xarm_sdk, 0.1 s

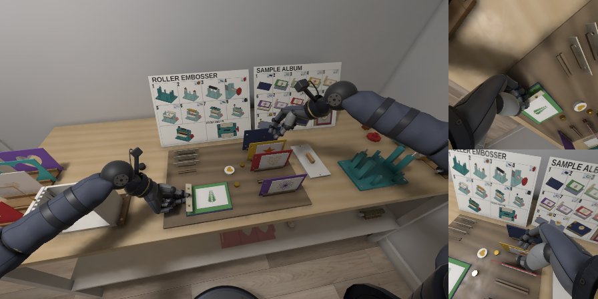R 568 -273 167, -12 50 -86, 98 -5 -17, 18, tips 14 30 124, 24 63 125, 7 63 125, -10 40 66, -22 39 59. L 451 61 40, -2 -93 -38, -2 -38 93, 0, tips 15 -41 124, 24 -53 125, 7 -53 125, -10 -43 56, -22 -42 51. Base. Head -10 46. Camera 129 -14 575, 69 -12 -72, -17 -98 0
right.set_servo_cartesian([567.6, -272.6, 167.5, -169.0, -29.0, 81.6])
right.set_gripper_position(155)
right.move_thumb(14.5, 30.3, 124.2)
right.move_index(24.1, 62.9, 125.3)
right.move_middle(6.8, 62.7, 125.4)
right.move_ring(-9.7, 40.2, 65.8)
right.move_little(-21.5, 38.7, 59.3)
left.set_servo_cartesian([451.1, 60.9, 40.4, 112.2, -0.4, -1.4])
left.set_gripper_position(0)
left.move_thumb(15.0, -41.0, 124.4)
left.move_index(23.5, -53.2, 124.9)
left.move_middle(6.6, -52.9, 124.8)
left.move_ring(-10.5, -42.9, 55.9)
left.move_little(-22.4, -42.2, 51.1)
base.move(0.0, 0.0, 0.0)
head.move(-10.0, 45.8)

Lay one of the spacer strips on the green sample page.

right.set_servo_cartesian([583.9, -314.6, 163.3, -176.1, -31.1, 86.7])
right.set_gripper_position(157)
right.move_thumb(14.5, 30.1, 124.3)
right.move_index(24.0, 62.1, 125.2)
right.move_middle(6.7, 62.5, 125.4)
right.move_ring(-9.7, 40.2, 65.4)
right.move_little(-21.3, 38.7, 59.3)
left.set_servo_cartesian([451.0, 60.9, 38.4, 112.3, -0.4, -1.4])
left.move_thumb(16.2, -55.8, 119.0)
left.move_index(21.8, -45.9, 121.9)
left.move_middle(5.7, -45.1, 120.8)
left.move_ring(-10.2, -42.2, 56.0)
left.move_little(-22.0, -42.3, 51.1)
